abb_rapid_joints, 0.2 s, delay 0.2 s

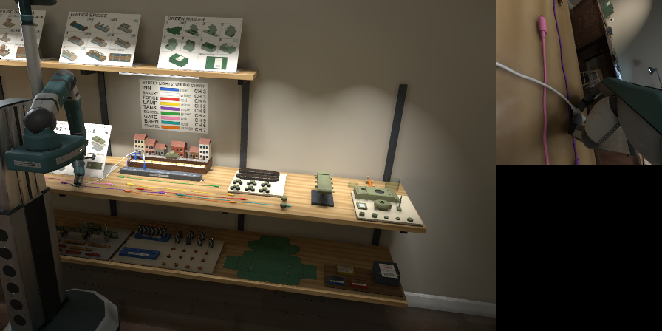R joints -104 62 106 52 149, -14 290 3, -27 -20 -94, 61 -79 -1, 1, tips 18 35 106, 19 58 108, 6 44 66. Torso joints 787. Base. Camera 1107 -1372 822, -12 93 -35, 99 15 4
MoveAbsJ [-103.6,62.3,106.5,52.1,149.0], vmax, fine, tool0;
g_MoveTo 0.7;
Set_thumb [17.9,35.1,105.5];
Set_index [18.8,58.0,107.6];
Set_middle [6.4,43.6,65.5];
Set_torso [787.2];
Set_base [0.0,0.0,0.0];

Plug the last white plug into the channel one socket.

MoveAbsJ [-99.2,53.3,114.3,45.2,131.7], vmax, fine, tool0;
g_MoveTo 0.1;
Set_thumb [17.9,37.3,105.6];
Set_index [18.7,55.5,106.7];
Set_middle [6.4,44.7,63.7];
